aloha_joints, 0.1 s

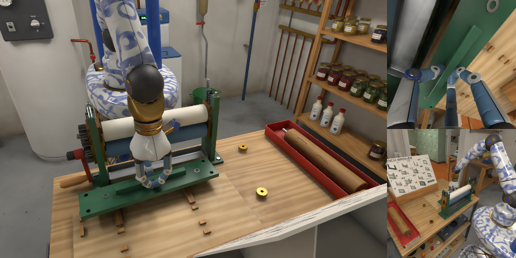R joints 17 38 17 105 -19 37 10, 529 -28 66, 4 -1 -100, 100 3 4, 6, tips 0 -23 145, 5 2 147, -5 2 146. Torso joints 584. Base. Camera 987 -125 519, -77 34 -54, 39 92 2
[0.293, 0.668, 0.304, 1.839, -0.327, 0.639, 0.171, 0.04, 0.000, -0.023, 0.145, 0.005, 0.002, 0.147, -0.005, 0.002, 0.146, 0.584, 0.000, 0.000, 0.000]

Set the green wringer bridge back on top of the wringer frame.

[0.302, 0.639, 0.316, 1.836, -0.313, 0.672, 0.161, 0.33, 0.000, 0.011, 0.123, -0.036, -0.021, 0.098, 0.036, -0.021, 0.098, 0.584, 0.000, 0.000, 0.000]
